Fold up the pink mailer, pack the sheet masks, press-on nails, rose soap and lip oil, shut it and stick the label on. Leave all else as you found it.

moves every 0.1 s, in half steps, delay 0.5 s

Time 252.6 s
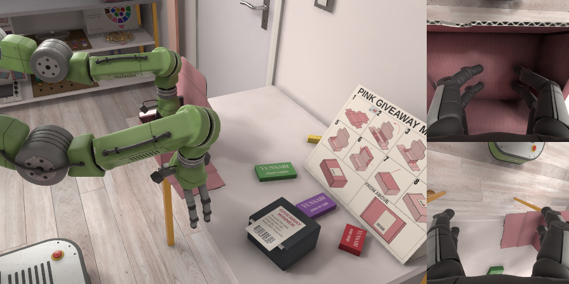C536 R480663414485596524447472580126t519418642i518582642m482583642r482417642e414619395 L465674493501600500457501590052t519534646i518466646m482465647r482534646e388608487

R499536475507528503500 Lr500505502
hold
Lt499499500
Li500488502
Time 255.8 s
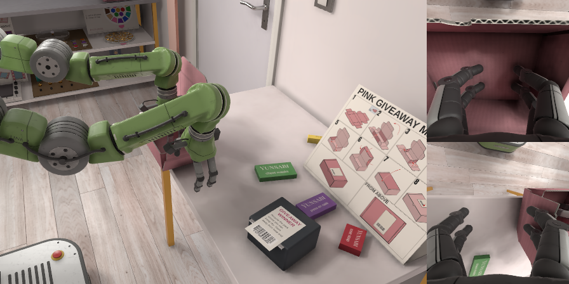C536 R485658436486594530453467582100t519442647i518558647m482557646r482442647e422618403 L465674493501600500457501590052t519534647i518466647m482467646r482534647e388608487

R481498549507500503500t500509500i500495500m500495500r500505500 Li500486502r500507502
R479504550507500503500t500507500i500496500m500495500r500505500
R480510547t500507500i500495500m500495500r500508500
R481522542t500506500i500496500m500495500r500505500
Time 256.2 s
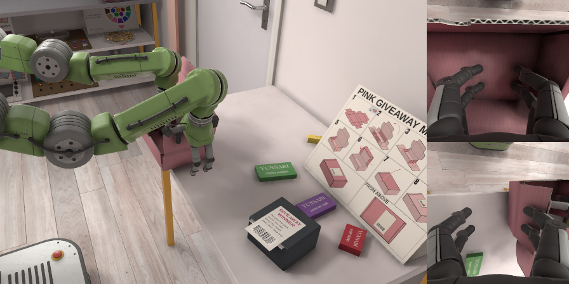C536 R484654445485594531459466585089t519446647i518552647m482551646r482447647e423617407 L465674493501600500457500590053t519534647i518466646m482466646r482533646e388608487

R484532535497500499500i500495500m500495500r500508500 Lr500507502
R488542523491500496500t500504500i500496500m500495500r500505500
R493546511483500492500t500505500i500495500m500495500r500508500 Lr500508502
R495542503476500487500t500505500i500495500m500495500r500505500
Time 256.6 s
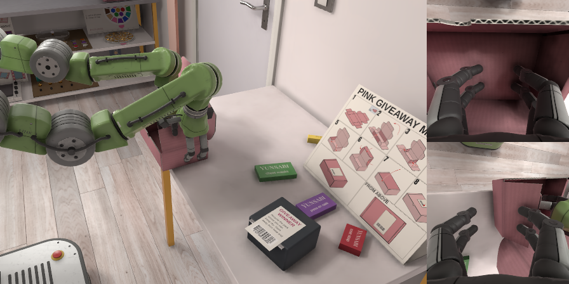C536 R480653456483592535460461583070t519456647i518542647m482543646r482453647e421618410 L465674493501600500457500590053t519534647i518466646m482466646r482533647e388608487

R497536499473500486500t500505500m500495500r500508500 Lt499500500
R498530501473500486500t500505500i500501500m500495500r500505500
R497528502474500488500t500505500m500501500r500508500
R497530502478500490500t500505500r500505500
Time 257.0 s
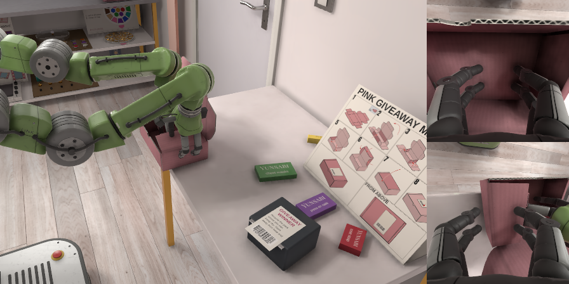C536 R477659463484593533460464584057t519462647i518536646m482537646r482461647e419621413 L465674493501600500457500590053t519534647i518466646m482466646r482533646e388608487

R498526501484502493500t500505500r500505500
R500516500t500502499i500498500m500498500 Lr500509501
Rt500505498i500490499m500490499r500508498 Lt500499500
hold
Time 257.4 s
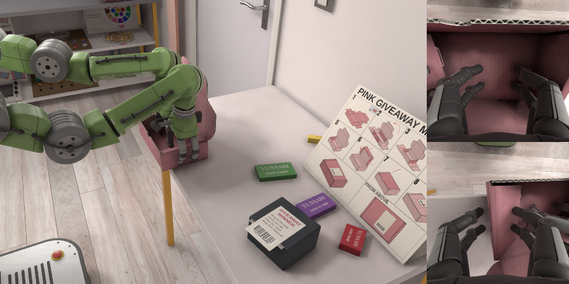C536 R476667463493599515457484589048t519469647i518533646m482532646r482468647e415622417 L465674493501600500457500590053t518534647i518466646m482466646r482533646e388608487

Rt500505499i500491499m500490499r500507498 Li500486503r500509502
Rt500504500i500493499m500491499r500507499
Rt500506499i500493499m500491498r500509498
Rt500507498i500492498m500491498r500511497 Lt501499500r500509502
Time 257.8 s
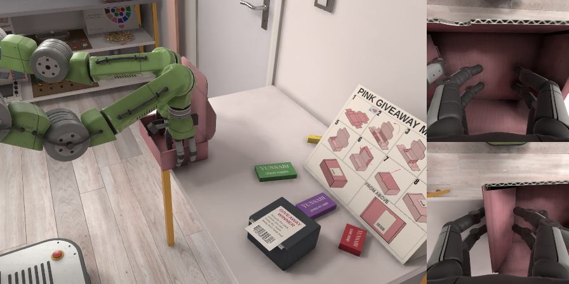C536 R475672463498600504457496590044t519475647i518535646m482535646r482474647e413623419 L465674493501600500457500590053t518534647i518466646m482466646r482533646e388608487

Rt500508498i500491498m500490498r500512496 Lr500509502
Rt500509498i500492498m500491498r500513496
Ri500493499m500491498r500513496
Rt500509497i500493499m500491498r500515495
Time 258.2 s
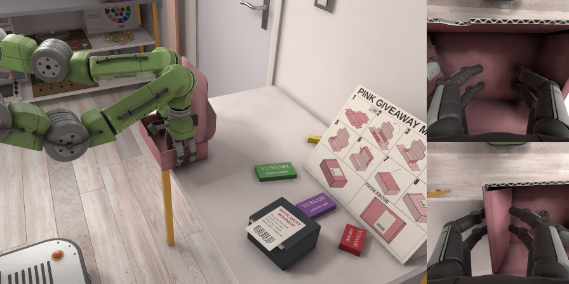C536 R475672463498600503457496590032t519479645i518527646m482527646r482479645e413623419 L465674493501600500458501591052t518534646i518466646m482466646r482534646e388607487

R500500504t500510496i500492498m500490497r500516494 Lt499500500
R501500502t500511496i500490497m500489496r500517493 Li500484502
R501500502503498501500t500512495i500489496m500487495r500518492
R501500502t500512495i500488496m500486495r500518492 Lt500501500
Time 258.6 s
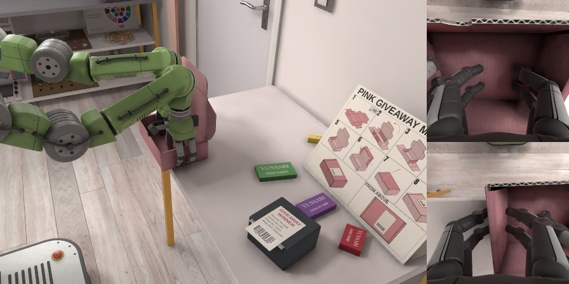C536 R475672462498600503457496590022t519482645i518521645m482521645r482482645e413623419 L465674493501600500458501591051t519534647i518467647m482466646r482534646e388607487

R501500502t500512495i500487495m500485495r500519491
R503500501503500501500t500513495i500485495m500484494r500520491
R504500500t500513494i500484494m500483494r500521490 Li500484502
Rt500514494i500483494m500482493r500522490 Li500484502
R504500500501500502500t500514493i500481492m500480492r500522489
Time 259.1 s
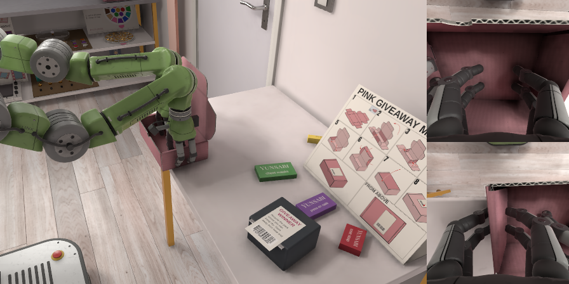C536 R476672462498600504457496590020t519484645i518520645m482520645r482484645e413623419 L465674493501600500458501591051t518534646i518467647m482466646r482534646e388607487

R504498500t500514493i500481492r500523488
Rt500514493m500481492r500523488
R502496503t500513493 Li500483501
R500494504502498499500t500517493i500484494m500483493r500525487
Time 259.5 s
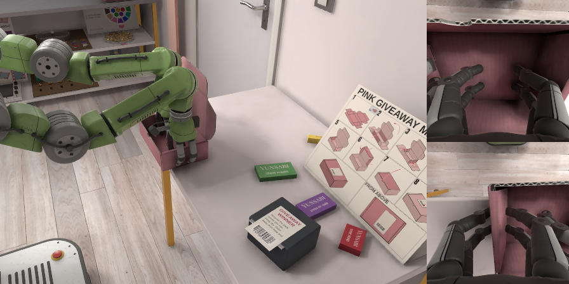C536 R476672462498600506457494590018t519485645i518520645m482520645r482485645e414624418 L465674493501600500457501591052t518534646i518466647m482466646r482534646e388607487

Rt500517492i500483493m500482492r500526486
Rt500517492i500482492m500480491r500527485 Li500483502
Rt500518490i500480490m500479489r500528483
Rt500515492i500483492m500481491r500524486
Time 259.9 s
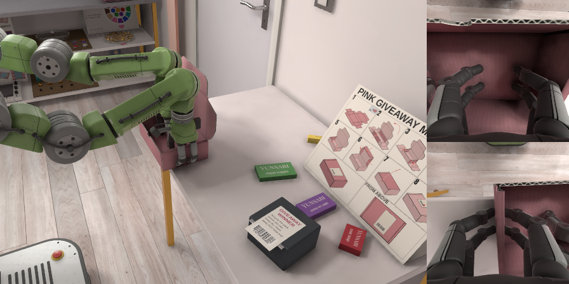C536 R477673461497600506457493590005t519490642i518511642m482511642r482491643e414623418 L465674493501600500457501590052t518534646i518466647m482466646r482535646e388607487

R499488505507500503500t500510495i500490496m500488495r500517491
R500480504513500506500t500507497i500495499m500493498r500513494
R502472503516500507500t500505498i500498500m500497499r500509496 Lt500499500
R501468502516500507500t500503499i500500501m500499500r500507497
R501472502515500505500t500502499i500502500m500500499r500505497 Lr500507502
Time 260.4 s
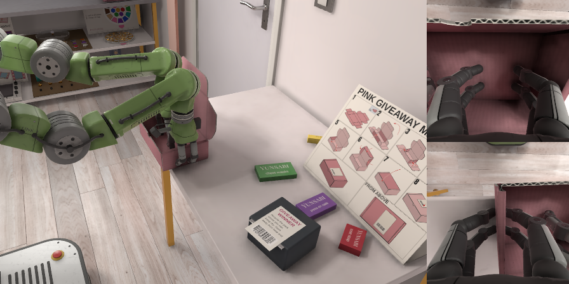C536 R477672461497600506456493590004t519492643i518511643m482511643r482492643e414624418 L465674493501600500457500590052t518534646i518466646m482466646r482534646e388607487

R501478502513500506500t500501499i500502500m500501500r500504498 Li500487502
Rt500501500i500502500m500501500r500503499 Li500488502
Rt500503500i500498500m500499501r500505499 Lt500501500i500489502
R499498503m500500501r500504499 Li500490502
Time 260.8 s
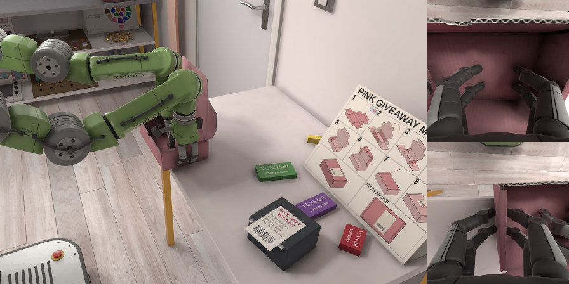C536 R477670460493599513457485589006t519491644i518513644m482513644r482491644e415623416 L465674493501600500457501590054t518534646i518464646m482466646r482535646e388608487

Rm500496499 Li500491502r500506502
Rt500506498i500494498m500492497r500509497 Li500492502
Rt500514493i500482492m500481491r500520490
Rt500522487i500471483m500470483r500531480 Lt500499500i500497501m500502500r500501501
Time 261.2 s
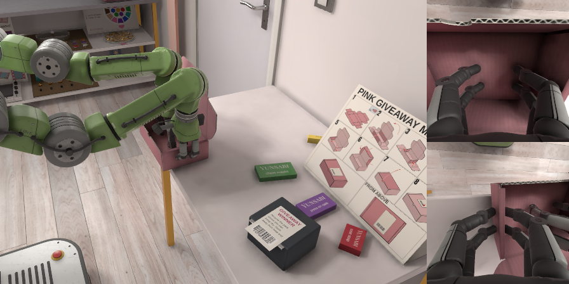C536 R477666460490597521458476587009t519490644i518515645m482515645r482491644e416623414 L465674493501600500457501590056t518534646i518462647m482466646r482535646e388607487

Rt500523486i500470482m500470482r500532479 Lt500495499i500506499m500507499r500493499
Rt500522487i500471483r500531480 Lt500493499i500511499m500510499r500489499
Li500511499
Lt500496500m500503500r500491500
